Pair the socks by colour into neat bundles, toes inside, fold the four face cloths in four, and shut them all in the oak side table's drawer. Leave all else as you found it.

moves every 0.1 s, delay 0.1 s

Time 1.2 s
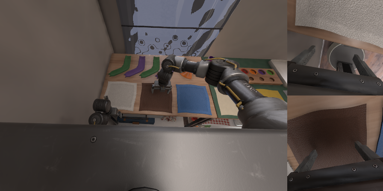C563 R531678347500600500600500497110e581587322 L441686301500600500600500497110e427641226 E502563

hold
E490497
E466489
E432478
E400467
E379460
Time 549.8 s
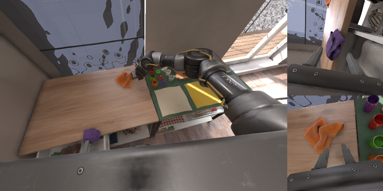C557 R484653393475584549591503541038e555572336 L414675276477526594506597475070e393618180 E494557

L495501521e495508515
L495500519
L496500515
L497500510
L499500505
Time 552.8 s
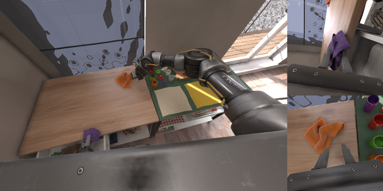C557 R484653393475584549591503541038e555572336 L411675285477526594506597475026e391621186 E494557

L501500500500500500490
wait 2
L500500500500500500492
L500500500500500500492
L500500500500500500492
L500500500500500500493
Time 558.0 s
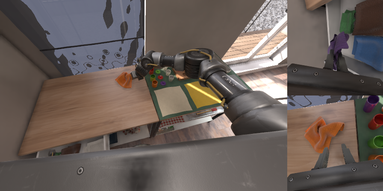C557 R484653393475584549591503541038e555572336 L360675233433572483574567494010e448638202 E494557

L488510488497488498500e499510537
L491509491497490498500e496508530
L493507493498492499500e496505522
L495505494499495500500e498504516
L497502497500497500500e500502509
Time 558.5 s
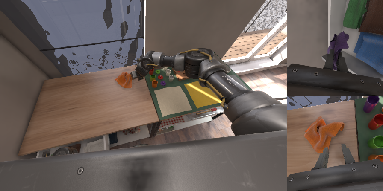C557 R484653393475584549591503541038e555572336 L355680229438573470576565503010e447641215 E494557

hold
hold
hold
hold
hold
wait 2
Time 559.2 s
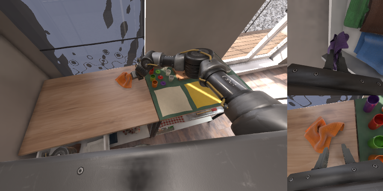C557 R484653393475584549591503541038e555572336 L355680229439573469576565504010e446641216 E494557

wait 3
L499502499
L498505499e503500503
L497508499
L497512499
L496515497
L495517497
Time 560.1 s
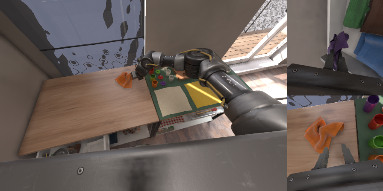C557 R484653393475584549591503541038e555572336 L353684228439573469576565504010e447641215 E494557

L495518497
L496519497
L497519497500500499500
L497518497
L497518497
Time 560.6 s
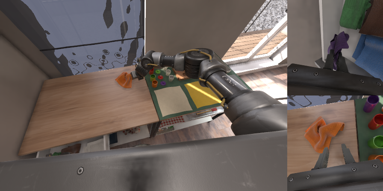C557 R484653393475584549591503541038e555572336 L351693226439573469576565504010e445641212 E494557

L498519497501500499500
L499519497
L500518497501500499500
L502517498501500498500
L503514498501499498500
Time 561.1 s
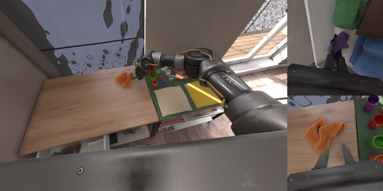C557 R484653393475584549591503541038e555572336 L350703225440574469577564504010e444641210 E494557

L503510499
L502507500500500499500
L501504500500500499500
hold
hold
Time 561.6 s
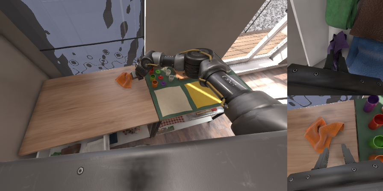C557 R484653393475584549591503541038e555572336 L351707225442575469578562505010e444641211 E494557

L500499500500500500510
L500498500500500500521
hold
hold
hold
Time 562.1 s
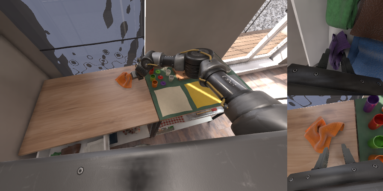C557 R484653393475584549591503541038e555572336 L351707225442575469578562505031e444641211 E494557

L500499500e495499493
Le484496480
Le473493469
Le467491467
Le464490470
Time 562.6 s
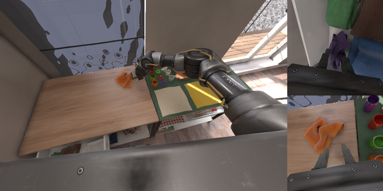C557 R484653393475584549591503541038e555572336 L351707225441575469578563505031e434639201 E494557

Le461488472
Le460487476
L500500500e459485479
Le458484483
Le458483487
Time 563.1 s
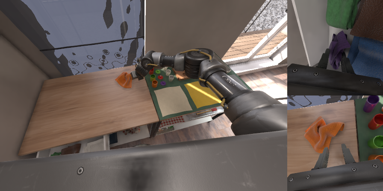C557 R484653393475584549591503541038e555572336 L351707225441575469578563505031e414632189 E494557

Le459483489
Le461482492
Le463482494
Le466482496
Le470483497
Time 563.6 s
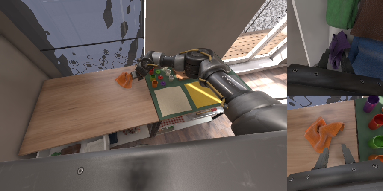C557 R484653393475584549591503541038e555572336 L351707225441575469578563505031e394623186 E494557

Le473484498
Le477485498
Le480486499
Le483487499
L501500500e485488500
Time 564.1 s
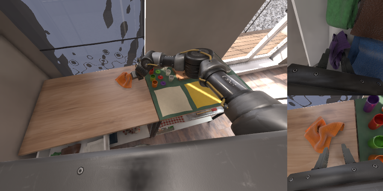C557 R484653393475584549591503541038e555572336 L351707225441575469578563504031e381615186 E494557

L502499501e489491500
L504497502e493495501
L508495504e494497502
L510492505
L511489506
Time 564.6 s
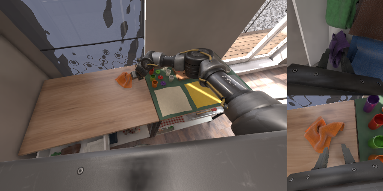C557 R484653393475584549591503541038e555572336 L353705226442575469578562505031e376612188 E494557

L512487507
L513486507501499498500
L512485507501499497500
L511483506501499497500
L510482505500500498500
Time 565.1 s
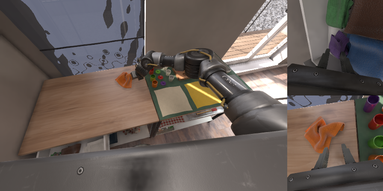C557 R484653393475584549591503541038e555572336 L360698229444577470580560506031e372609189 E494557

L508481505500499497500
L507481506501499497500
L507482506502499497500
L506482506502500497500
L505482507502499497500
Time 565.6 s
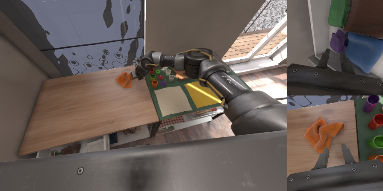C557 R484653393475584549591503541038e555572336 L364689232448580471582556508031e371605187 E494557

L504482507503499497500
L504482508503499497500
L504481508503499497500
L503481509503500497500
L502482509503500497500
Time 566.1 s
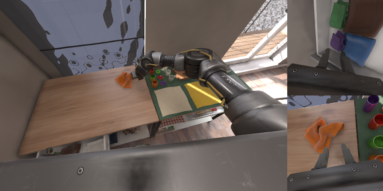C557 R484653393475584549591503541038e555572336 L366679236454585474585550512031e372604184 E494557

L501484509502499497500
L500486507502499498500
L499489505
L500492503501500499500
L500496502
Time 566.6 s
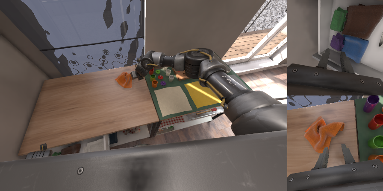C557 R484653393475584549591503541038e555572336 L366672240457587477587547514031e372604183 E494557

hold
hold
L499498504501501500500
L498496509503503499500
L498493515506505499500
